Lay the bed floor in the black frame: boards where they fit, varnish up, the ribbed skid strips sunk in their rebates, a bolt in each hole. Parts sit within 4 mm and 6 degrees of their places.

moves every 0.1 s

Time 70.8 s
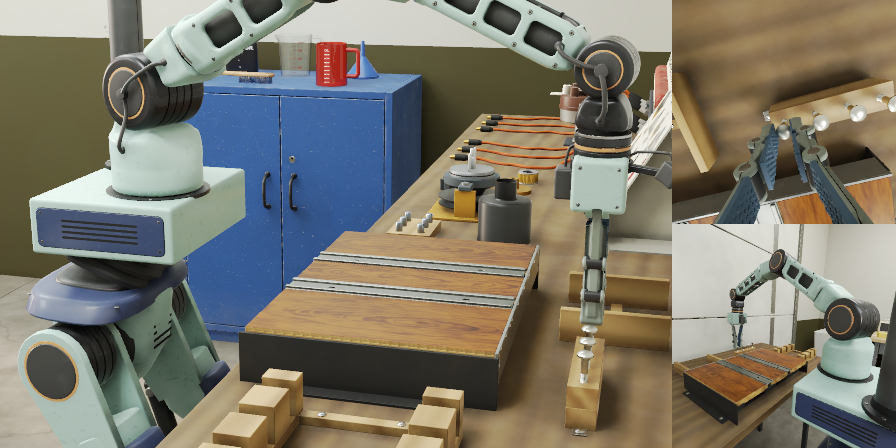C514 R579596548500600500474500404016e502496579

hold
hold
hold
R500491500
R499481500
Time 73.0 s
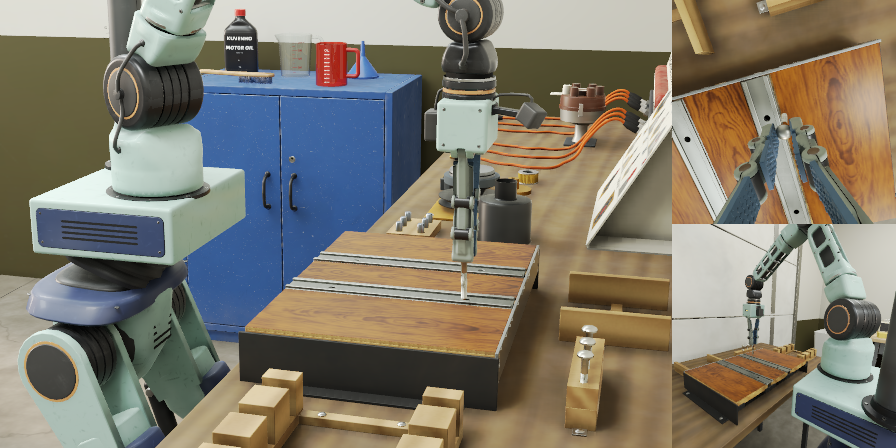C514 R542582566500600500474500404016e473464593

R501500503
R502500505
R502500505
R501500505
R501501505
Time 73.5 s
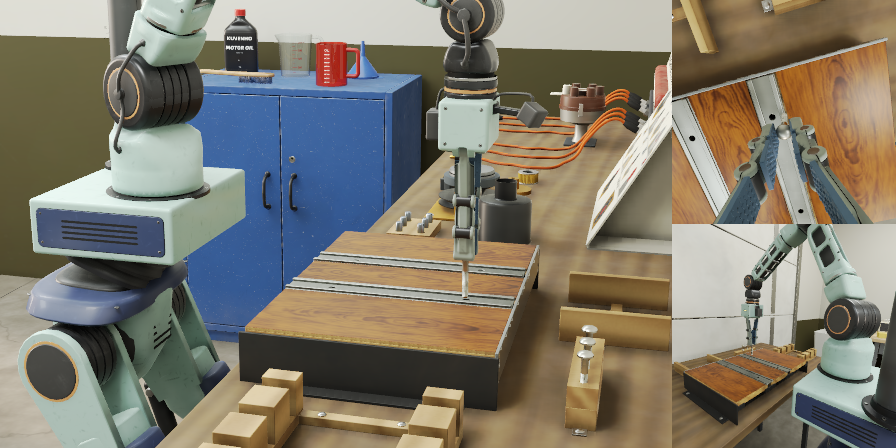C514 R543582568500600500474500404016e474464593

R501501505
R501500505
R501500505
R501500505
R502501504
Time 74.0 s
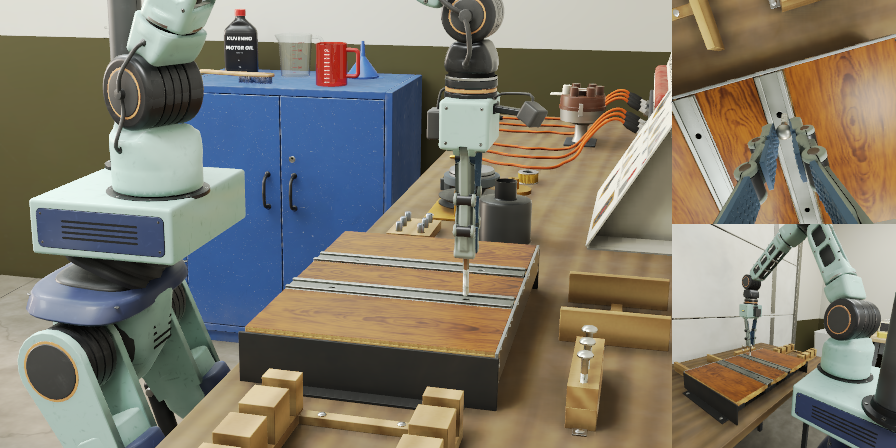C514 R543583571500600500474500404016e474464594

R502502504
R501503504
R500504503
R500504501
R500505500
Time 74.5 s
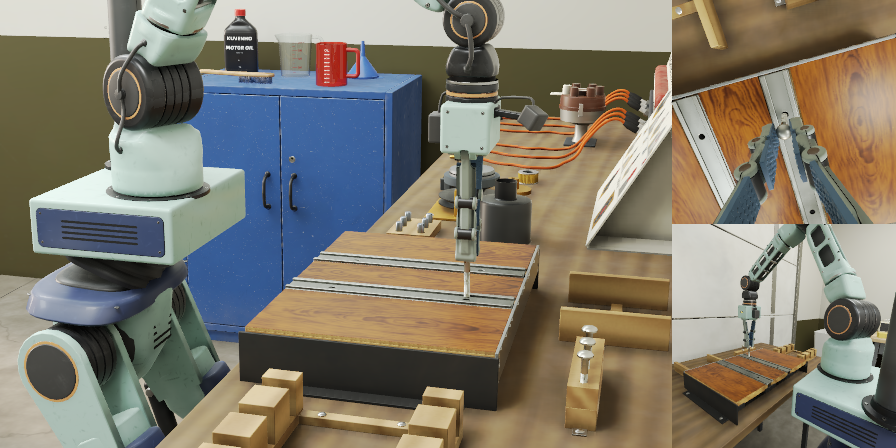C514 R544584573500600500474500404016e475464595

R500505499
R500505499
R500505500
R500505500
R500504500
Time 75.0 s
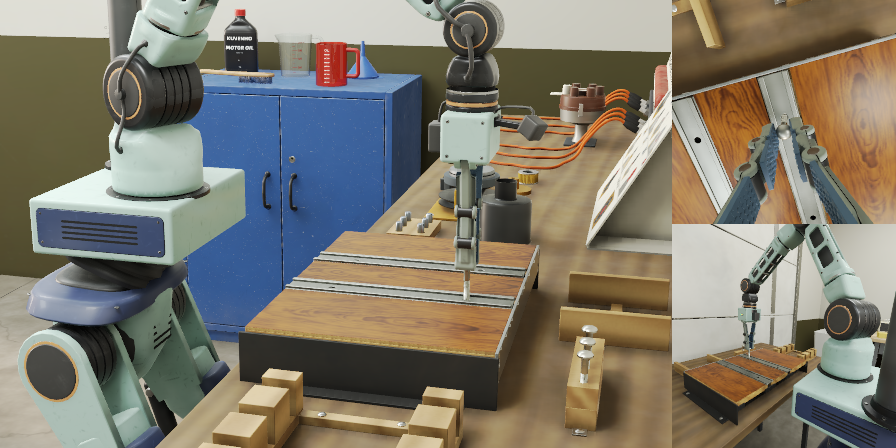C514 R544587572499600500474500404016e476465594

hold
hold
hold
R500504500
R500510500
R500515500
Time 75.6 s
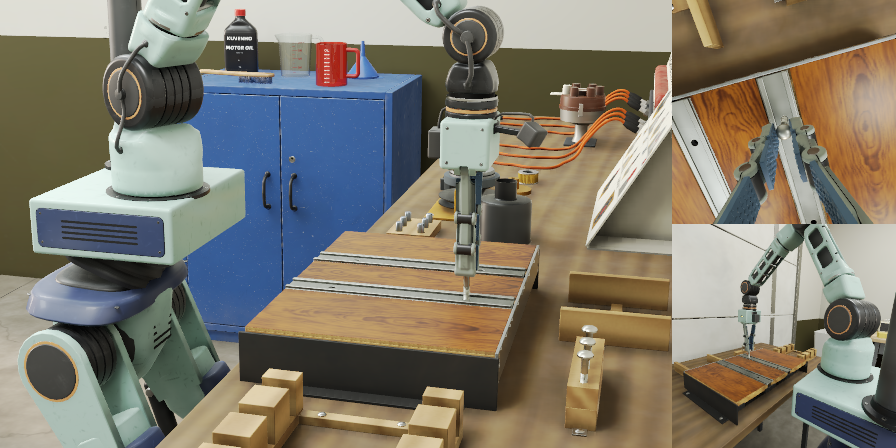C514 R544590572499600500474500404016e477466593

R501516500
R500514500
R500511500500500500511
R500507500
hold
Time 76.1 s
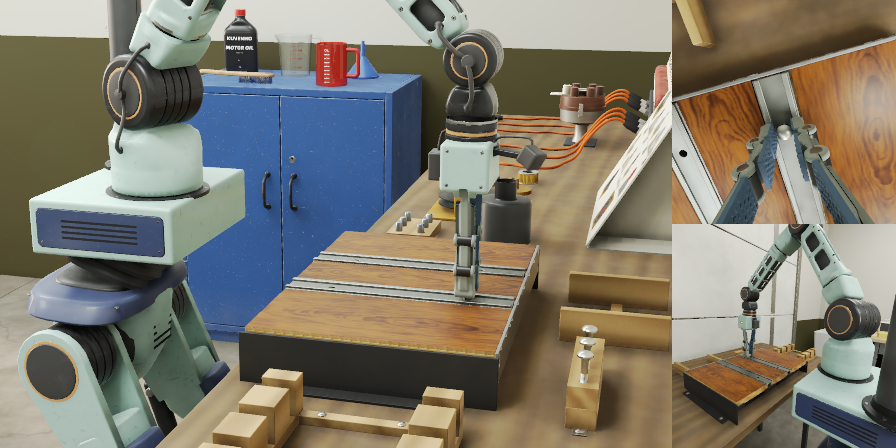C514 R544596572499600501474500404024e480469591

hold
hold
hold
hold
R501492498
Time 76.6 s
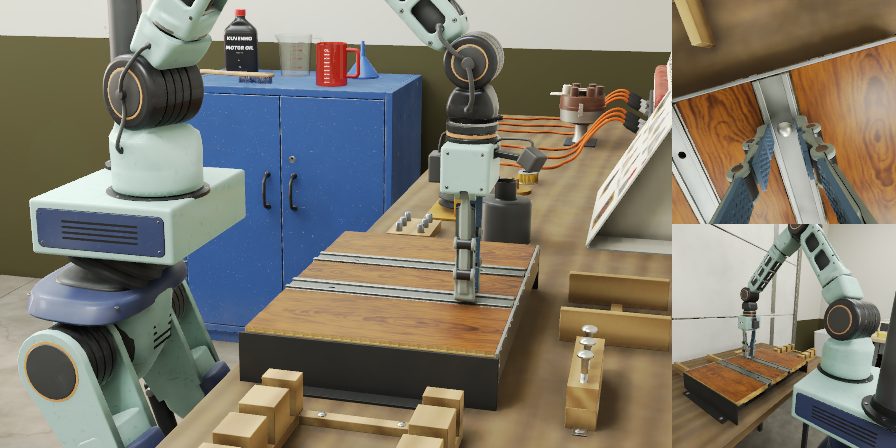C514 R544596572499600501474500404027e481469591

R504485495
R513486485
R524491474
R531495465
R534497462
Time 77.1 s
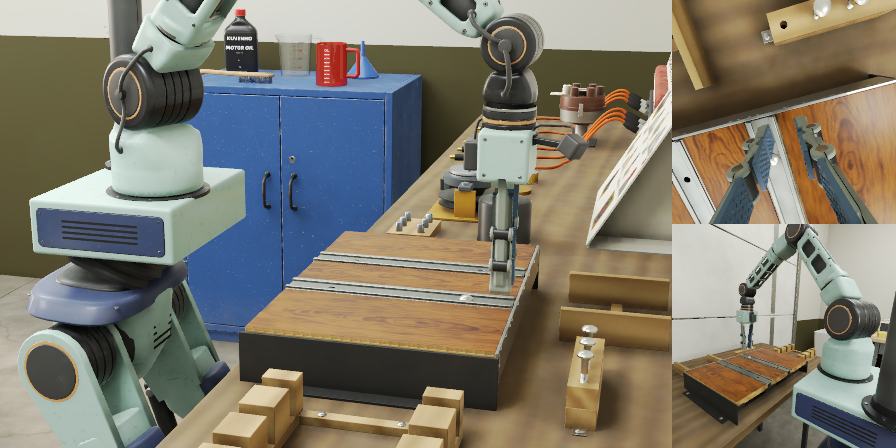C514 R556590560499600501474501404027e484473587

R534498462
R535498462
R533498464
R529497468
R522498475
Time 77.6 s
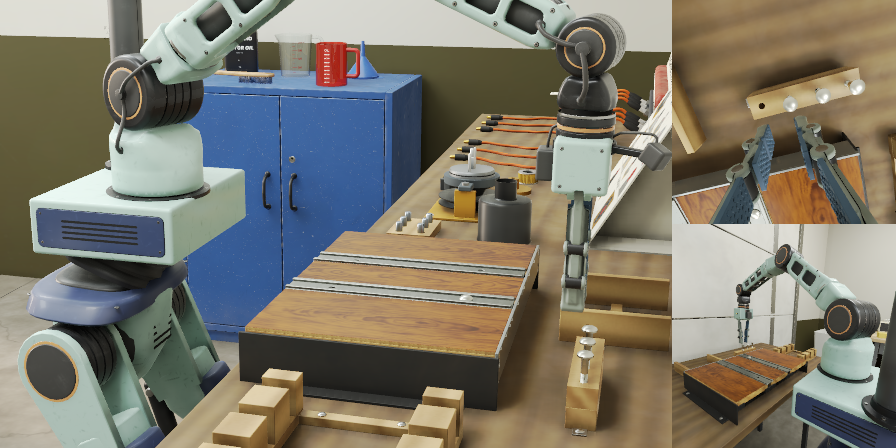C514 R573589541499600501474501404027e497491577

R515499483
R508499491
hold
hold
R501506500
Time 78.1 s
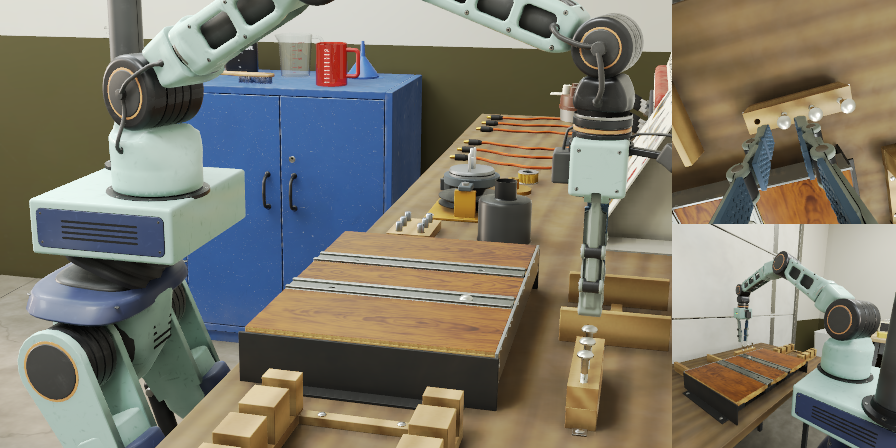C514 R576589538499600501474500404027e500497575

R501513500
R500517500
R500515500
R500508500
hold
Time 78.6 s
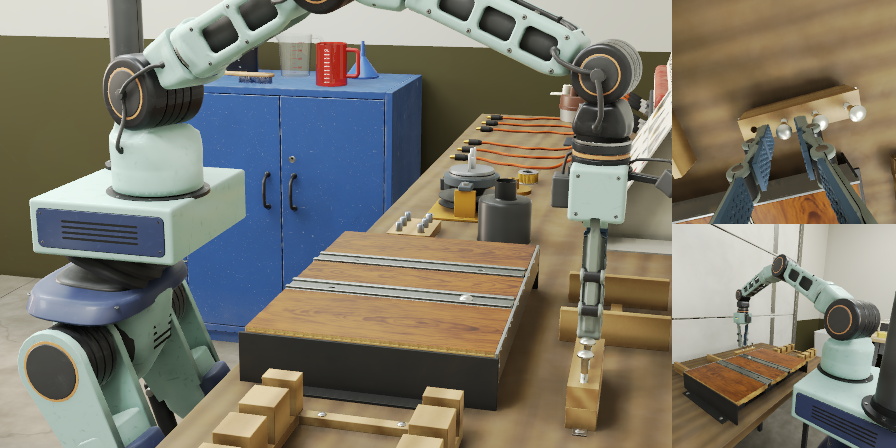C514 R576596538499600501474500404027e501499575

hold
R501500500500500500473
hold
hold
hold
hold
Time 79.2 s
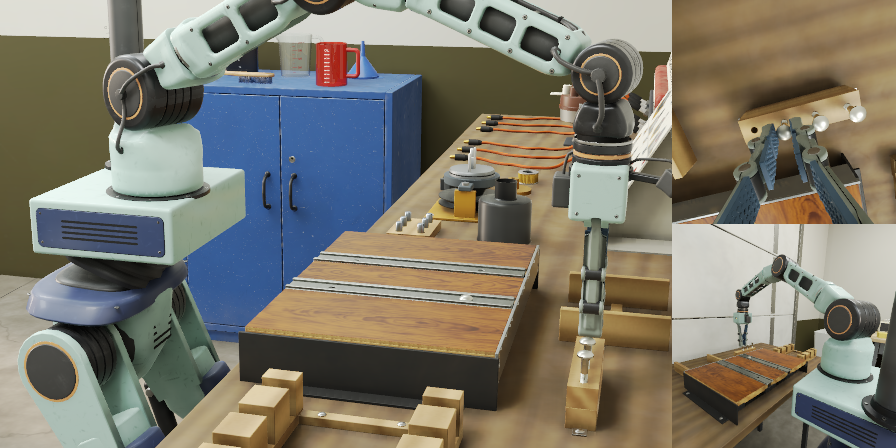C514 R576596538499600501474500404016e501499575

hold
hold
hold
R500491500
R499481501
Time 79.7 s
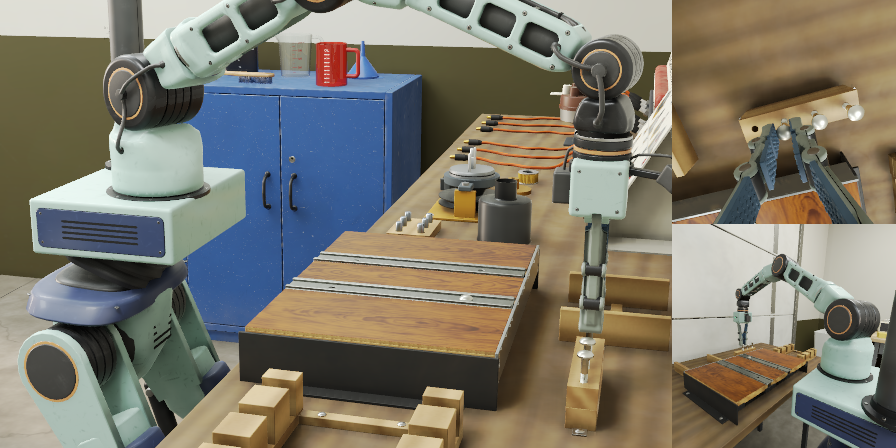C514 R576593538499600501474500404016e501499575

R498469504
R495464510e488479505
R489474527
R482490542
R480498549
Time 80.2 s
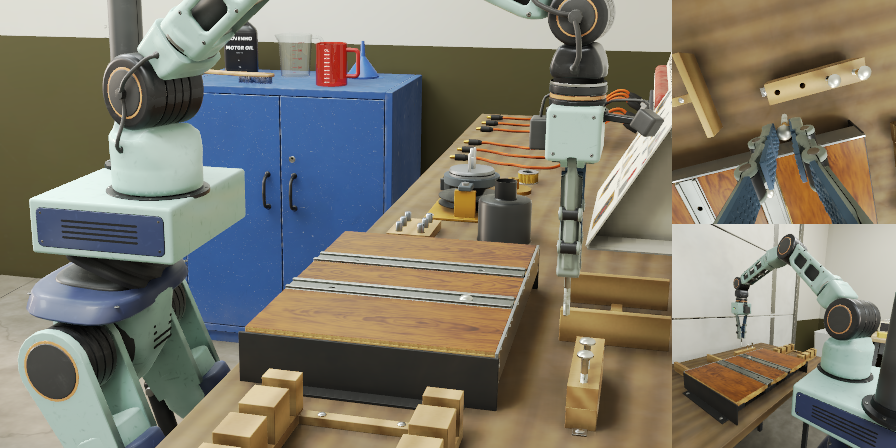C514 R570582552500600500474500404016e494485581

R479500550
R479501549
R479501550
R480500549
R480501550
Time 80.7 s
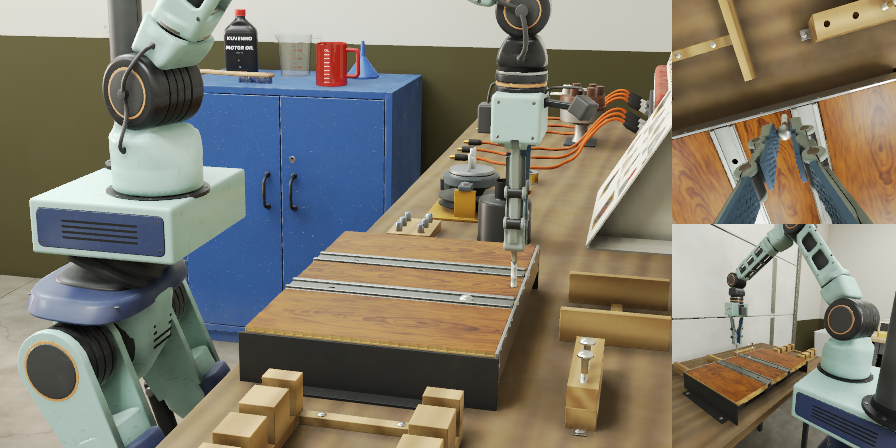C514 R558582579500600500474500404016e484470594

R481501548
R483501542
R486500532
R491500521
R496500511
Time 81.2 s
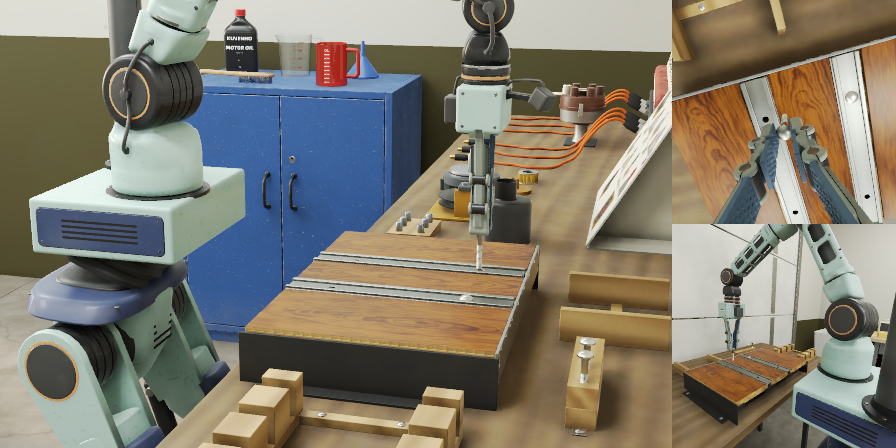C514 R550582597499600500474500404016e478463603

hold
hold
hold
hold
R501501502
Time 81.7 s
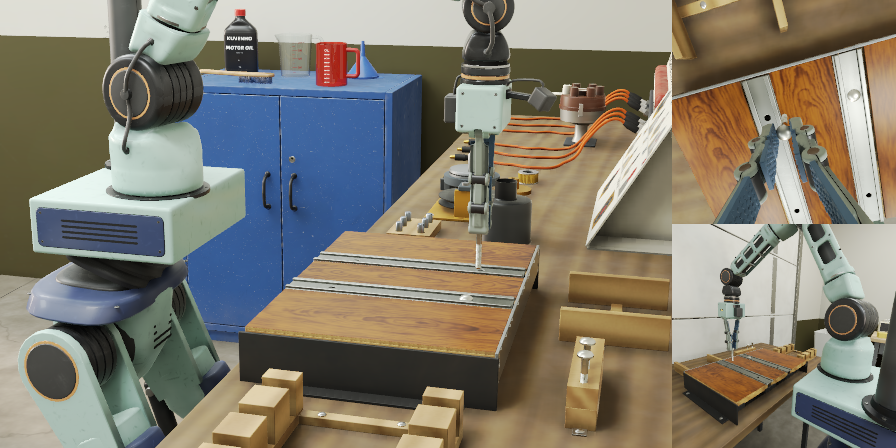C514 R551582597499600500474500404016e478463603

R501501504
R502500505
R502500505
R502501505
R502501506
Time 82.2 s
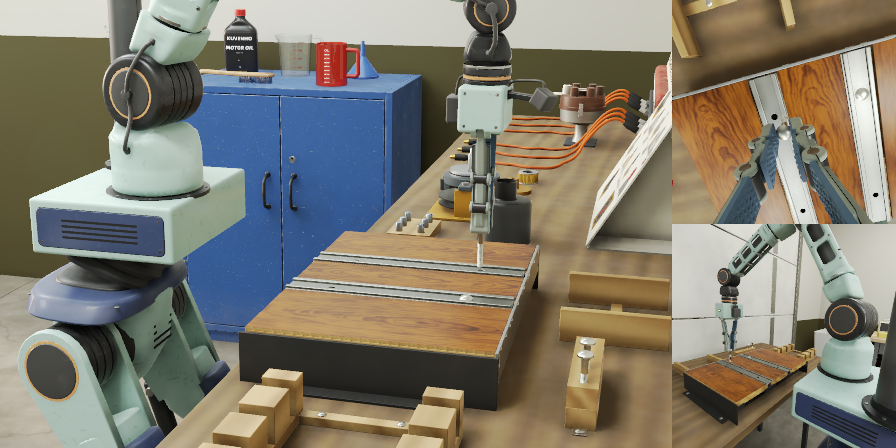C514 R551583600499600500474500404016e479463604

R502500506
R502500505
R502500505
R501501505
R501503504
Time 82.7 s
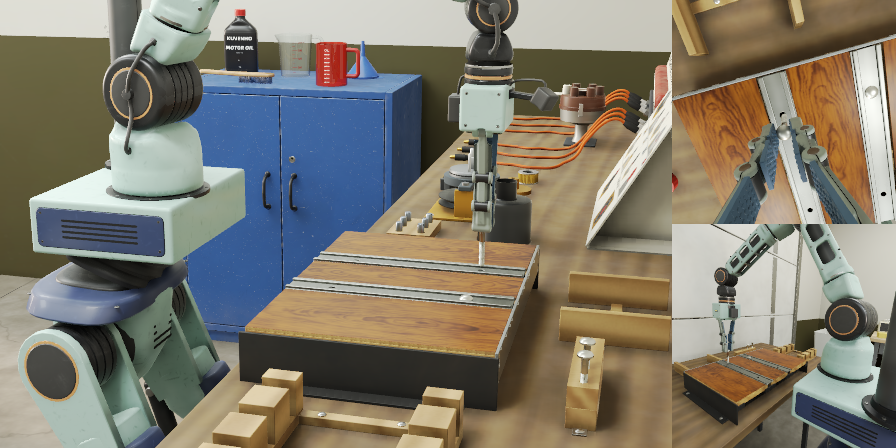C514 R552583603499600500474500404016e480464605

R501504502
R501505501
R500505501
R500506500
R500506500
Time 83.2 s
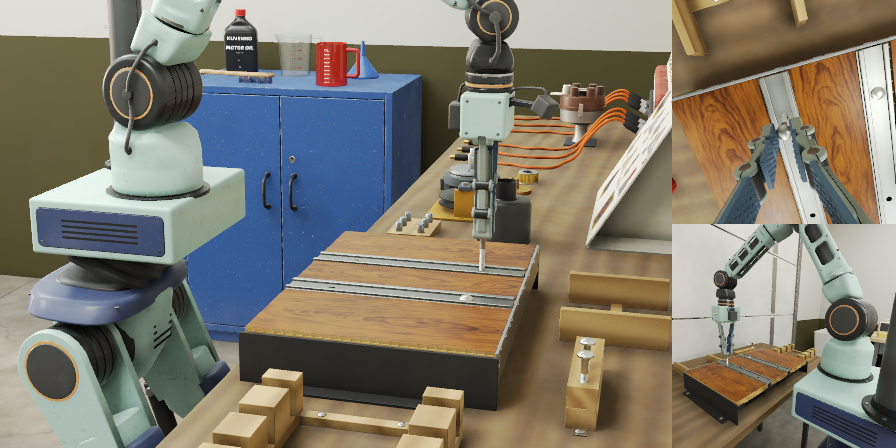C514 R553586603499600500474500404016e481464605

R500506500
R500505500
hold
hold
hold
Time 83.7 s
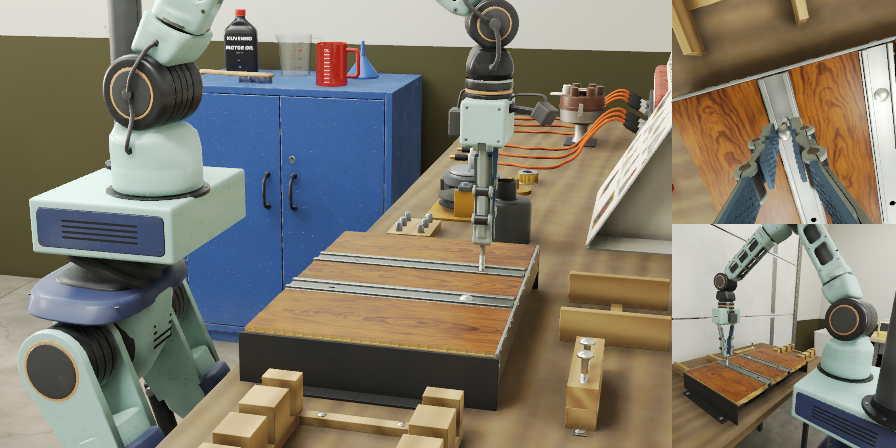C514 R553588603499600500474500404016e482465604

R500505500
R500510500
R500514500
R500516500
R500515499
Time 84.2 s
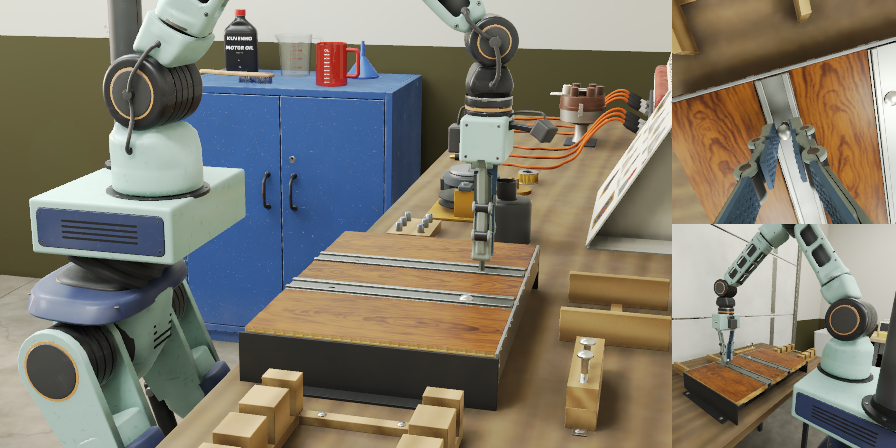C514 R553594603499600500474500404016e485467604

R500511499500501499511
R499506500
hold
hold
hold
hold
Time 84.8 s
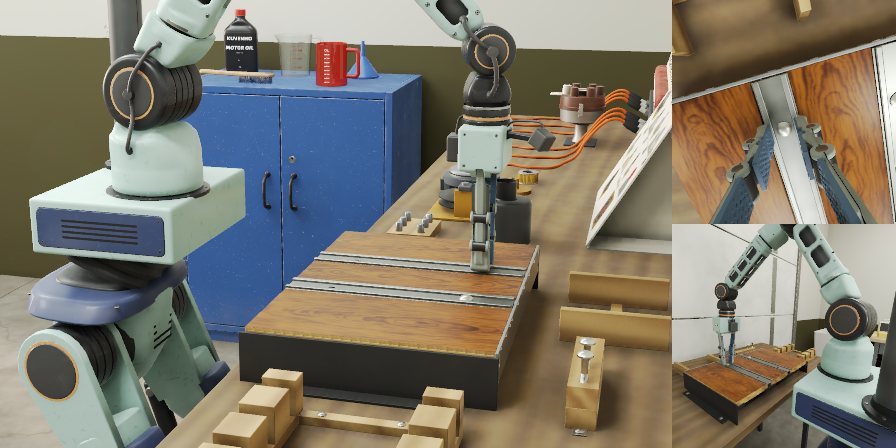C514 R552596603500600500473500404027e486468603

R501493499
R502486495
R505487482
R508492468
R511496457
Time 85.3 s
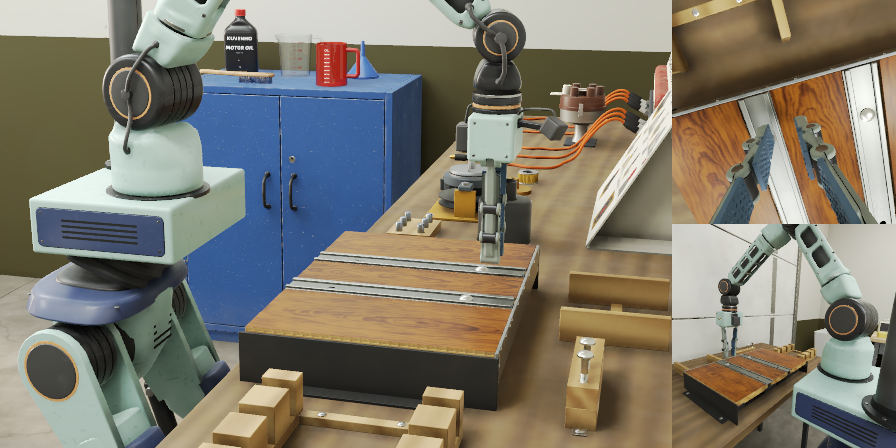C514 R555591593500600500473500404027e485468601

R512498453
R512498452e506514476
R513499452
R513499451
R513498452
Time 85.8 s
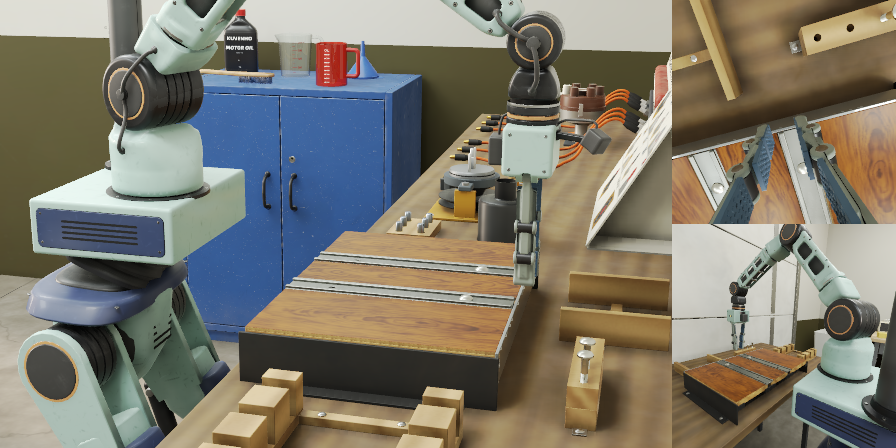C514 R563590566499600501473501404027e489476588

R512498452
R512499452
R513499451
R513499452
R512499455
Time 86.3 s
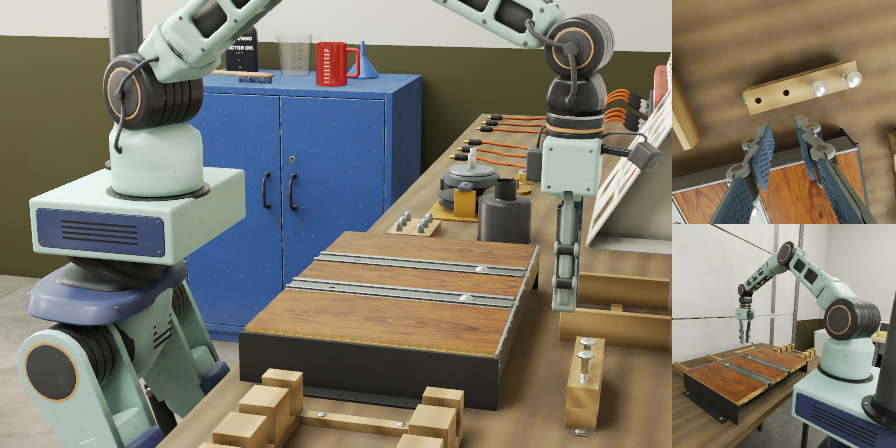C514 R570589540499600501473501404027e495489577

R510499461
R508499469
R506499480
R504499490
hold
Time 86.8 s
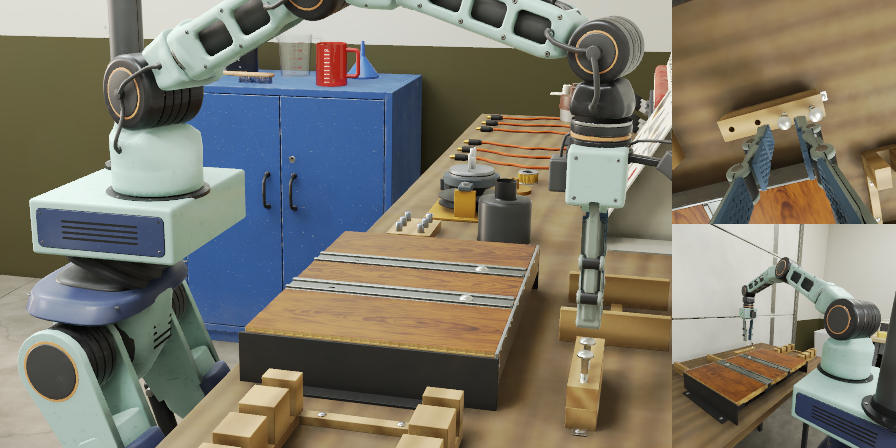C514 R574589528500600501473501404027e499501571

hold
hold
R500507500
R500513500
R500516500
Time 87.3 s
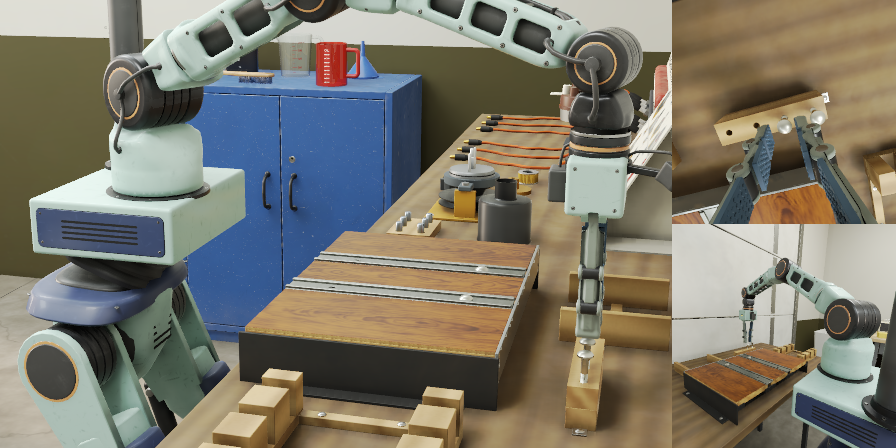C514 R574593528500600501473501404027e499501570

R500515500
R500510501
hold
hold
R500499500500499500473
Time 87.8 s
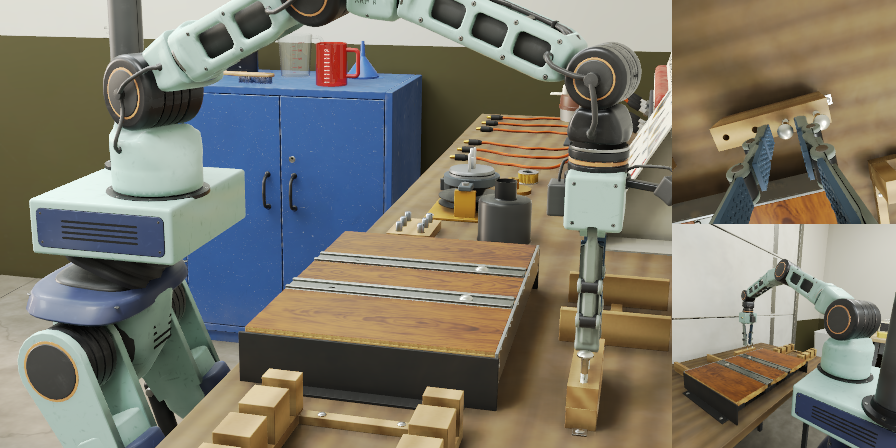C514 R574596529500600501473501404027e500502570

R500500499
hold
hold
hold
hold
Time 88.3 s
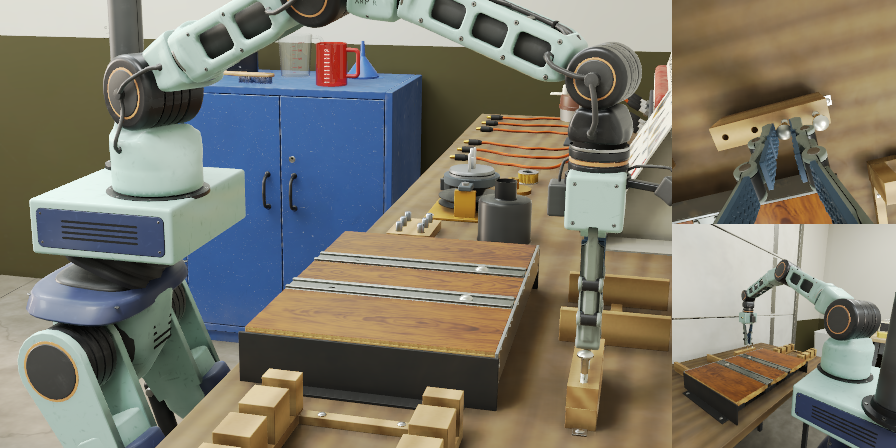C514 R574596528500600501474501404016e500503570

hold
hold
R500492500
R499481501
R496468503
R490464507
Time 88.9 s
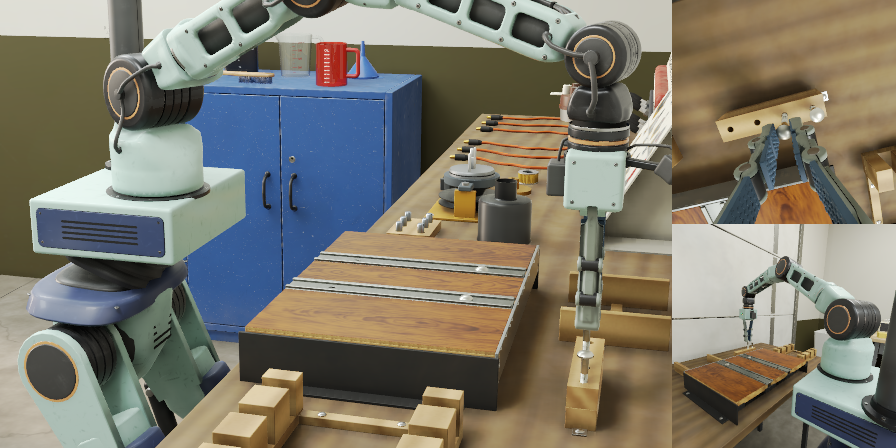C514 R573588529500600500474500404016e498499571

R476474517
R462489526
R455498531e464454515
R454500532e465461516
R455501530
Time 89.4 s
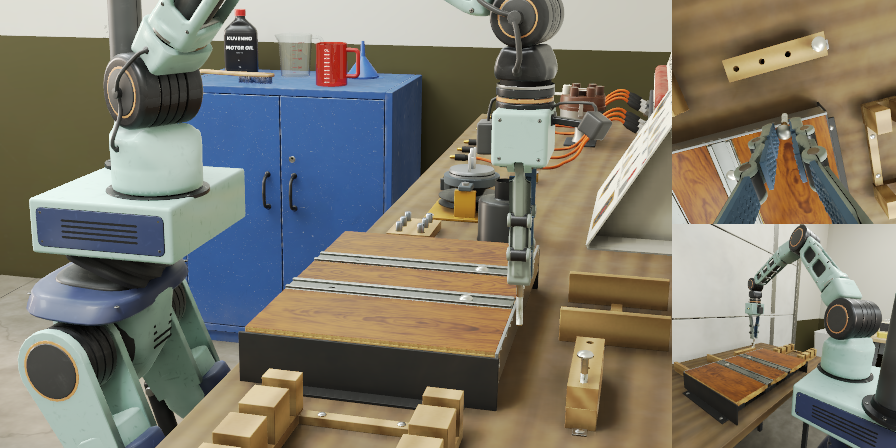C514 R553581542501600500474500404016e481475579

R455501531
R454501531
R455501531
R455501531
R455501531
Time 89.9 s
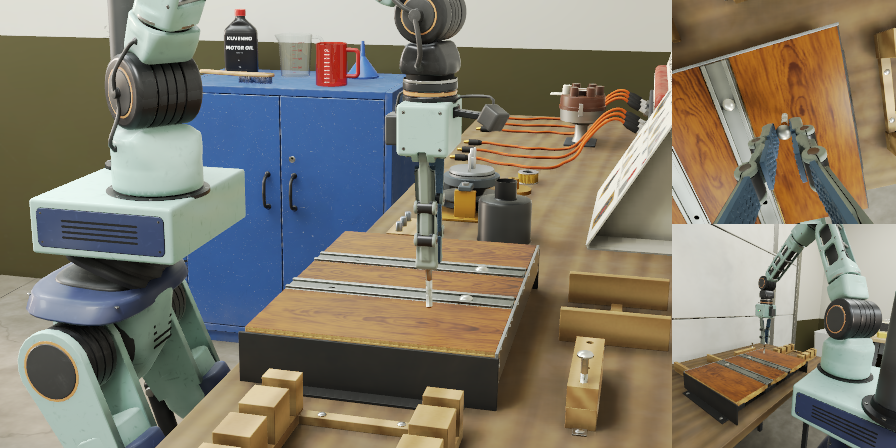C514 R528582558501600500474500404016e464460593

R455501531
R455501531
R458500529
R463500525
R471501520
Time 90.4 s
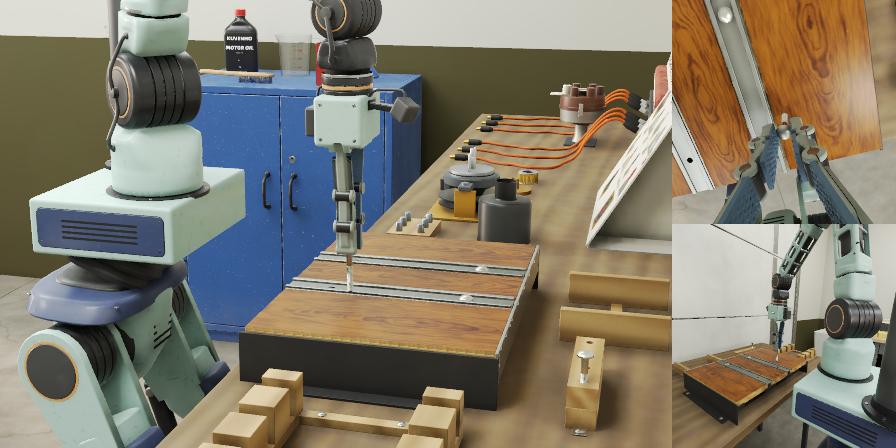C514 R504582574501600500474500404016e449453610

R481501513
R490500507
hold
hold
hold
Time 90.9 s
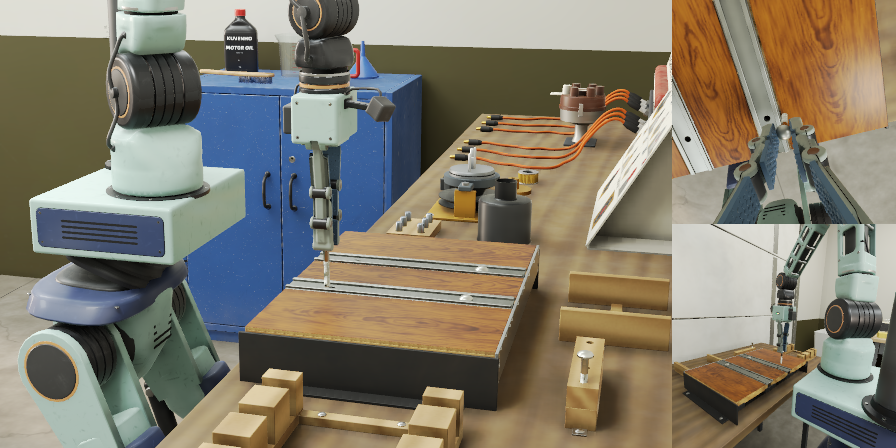C514 R499582578500600501474501404016e446452614

R501500501
R501500503
R501501505
R501501505
R501500505
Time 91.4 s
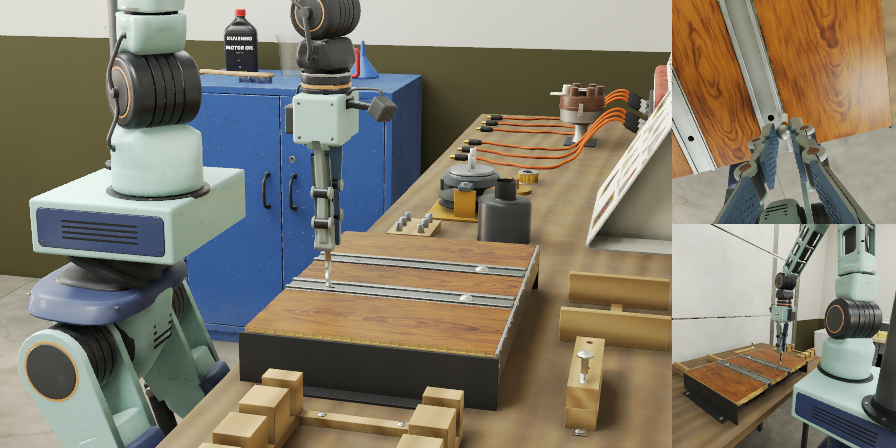C514 R499582580500600501474501404016e446452615

R501500505
R501500505
R501501505
R501501505
R501501505
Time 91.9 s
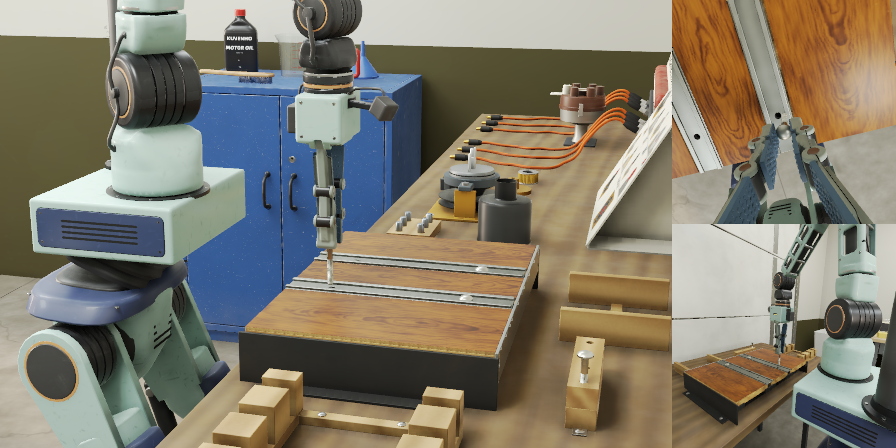C514 R500583582500600501474501404016e446452616

R501501506
R501501505
R501502504
R501503502
R501505501
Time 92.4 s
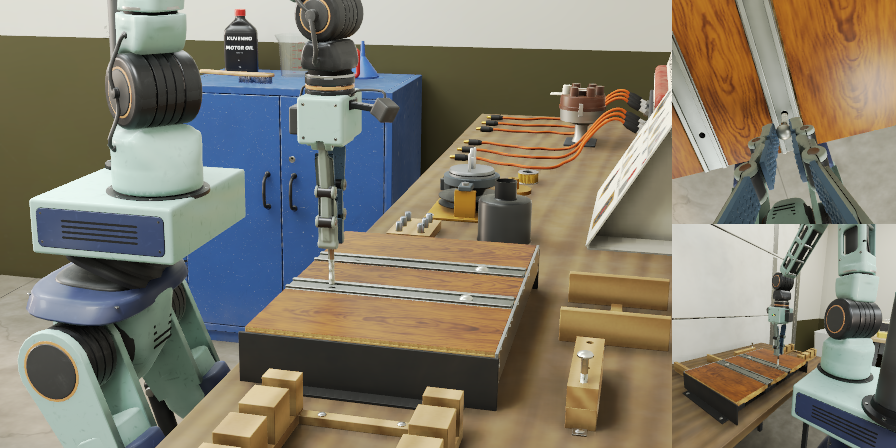C514 R500584585500600501474501404016e446452616

R500505500
R499505500
R499505500
R500506500
R500505500
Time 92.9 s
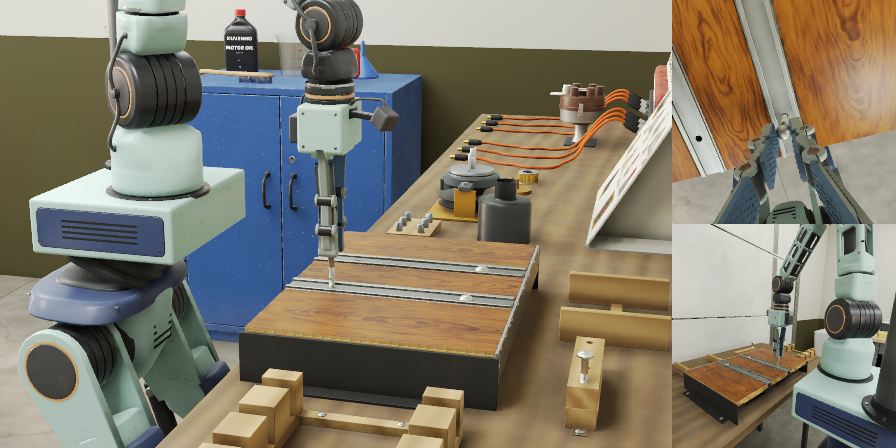C514 R500587585500600501474501404016e448452614

R500504500
hold
hold
hold
R500504500
R501510500
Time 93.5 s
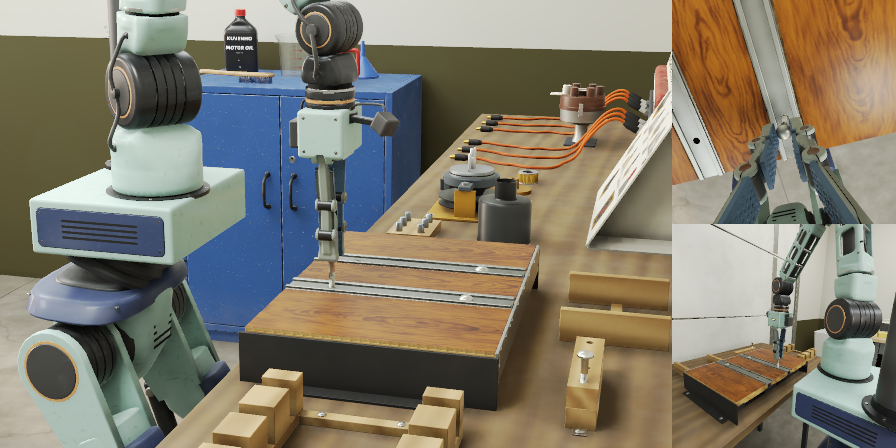C514 R500588585500600501474501404016e449453612

R501515500
R501516499
R500514500
R500511500500500500511
R500506500
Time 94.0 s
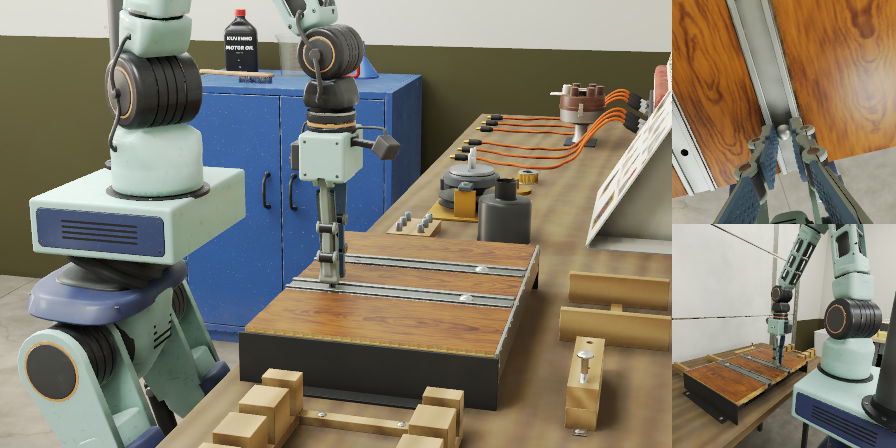C514 R501595584500600501474501404018e454454607

hold
hold
hold
R500500500
hold
hold
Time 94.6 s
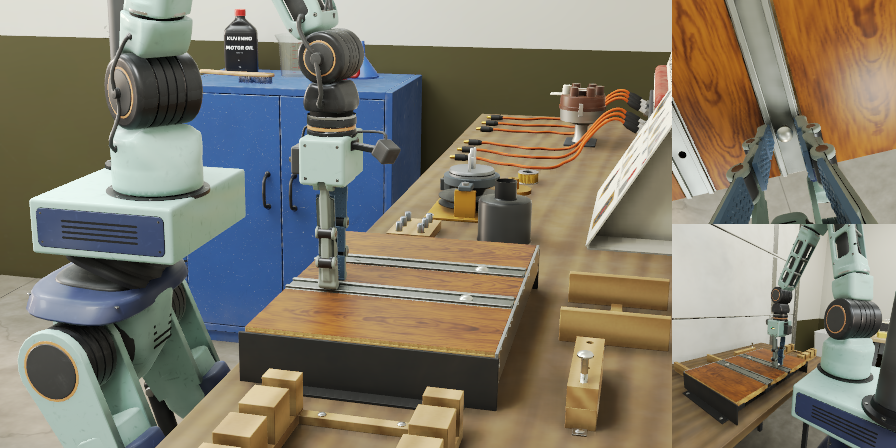C514 R501596584500600501474500404027e455454606

R500498500
R500496500500500500473
R500496500
hold
hold
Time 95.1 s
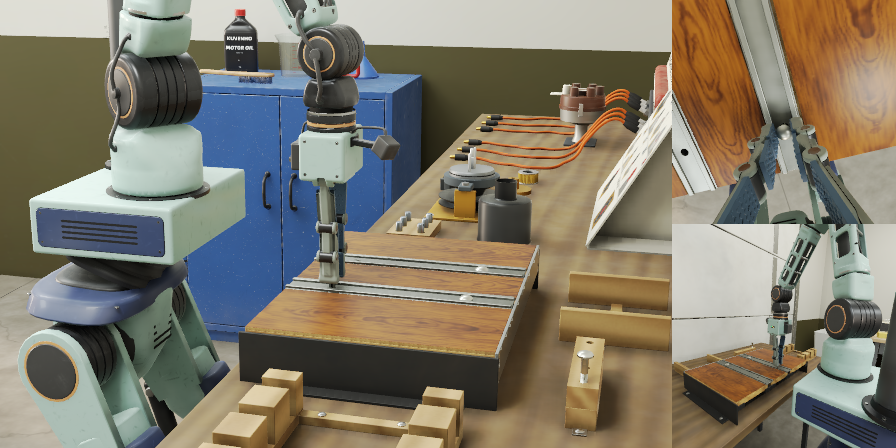C514 R501595584500600501474501404017e454454607

hold
hold
hold
R501501499
R501502498
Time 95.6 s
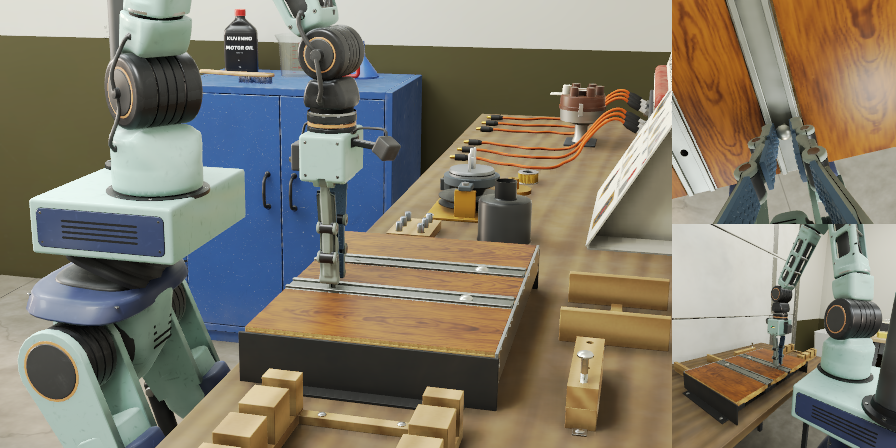C514 R501595584499600501474501404016e454454607

R501501499
R501500501
R500500502
R498500502
R498500500
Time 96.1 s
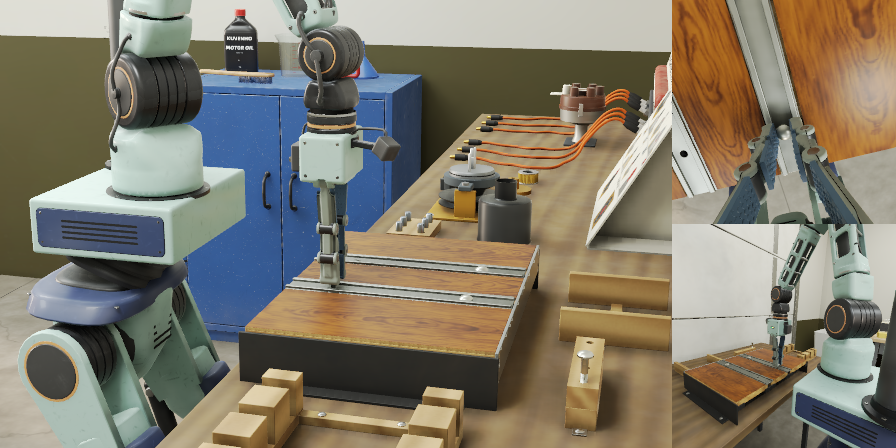C514 R501596584500600500474500404016e454454607

R498500499
R500501499
R501503500500501500511
hold
R500501500
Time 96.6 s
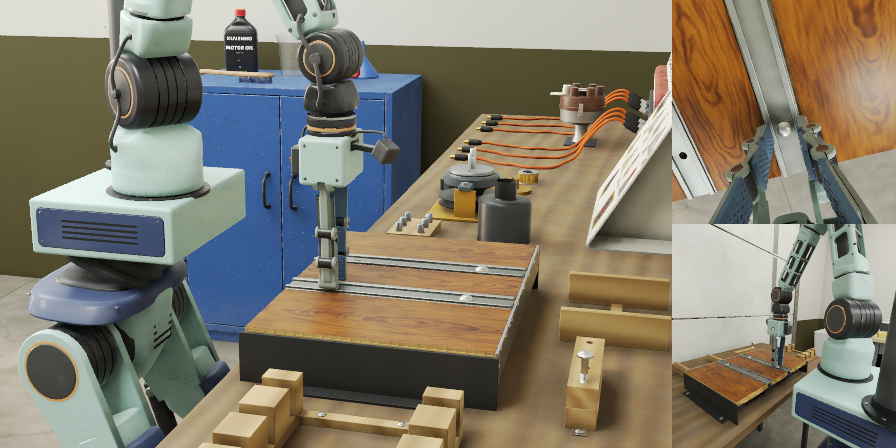C514 R501596584500600501473501404027e455454606

hold
hold
hold
R501492499
R505485495
R516487485
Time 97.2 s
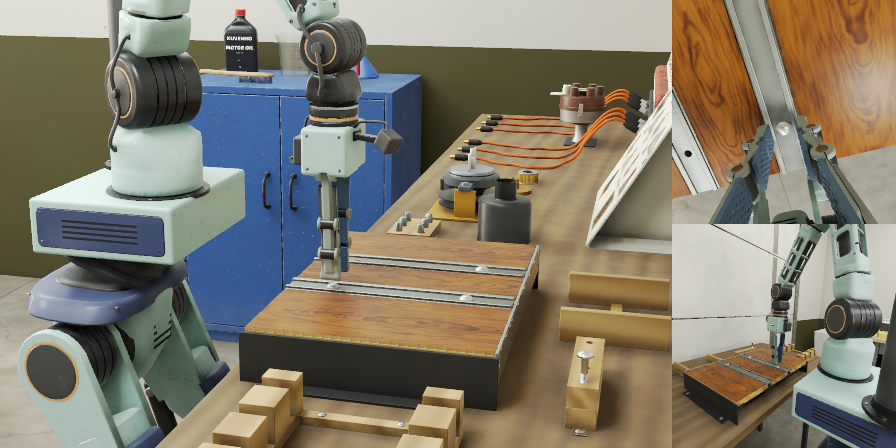C514 R502592583500600501473501404027e453454608

R527492474
R535497466e519510471
R538498463
R538499463
R538499464
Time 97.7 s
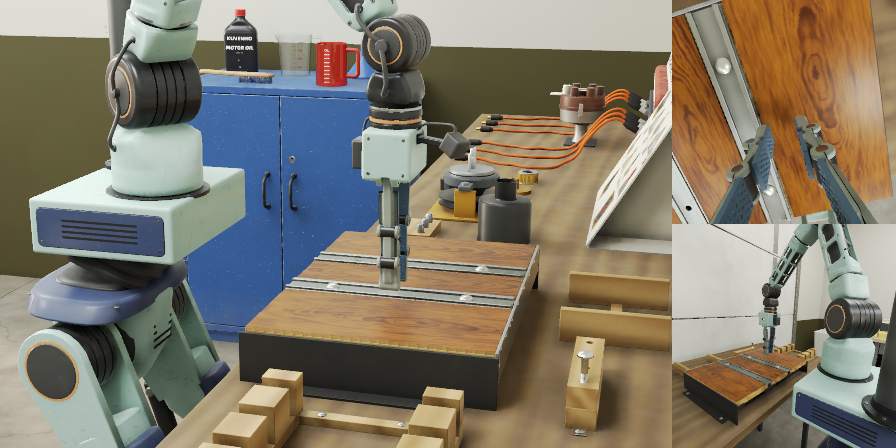C514 R522591564499600501473501404027e463460594

R538498464
R538498463
R539499463
R539499463
R538498462
